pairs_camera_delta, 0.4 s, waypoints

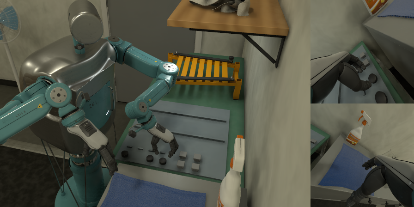R -164 167 800, 1 82 57, 80 33 -50, 96, tips 15 -12 123, 21 106 124, 4 106 125. L 34 198 1099, 1 82 57, -99 -8 14, 38, tips 15 -20 124, 23 -73 125, 6 -73 125. Base. Camera 852, -1 -82 -57

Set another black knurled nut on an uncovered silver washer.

R: position x=+0 y=+0 z=+0 index index_x=+0 index_y=+0 index_z=+0 | L: position x=-2 y=+35 z=+18 rotation rx=-0.3 ry=+0.0 rz=+0.1 grip=-1 thumb thumb_x=+0 thumb_y=+0 thumb_z=+0 index index_x=+0 index_y=+0 index_z=+0 middle middle_x=+0 middle_y=+0 middle_z=+0
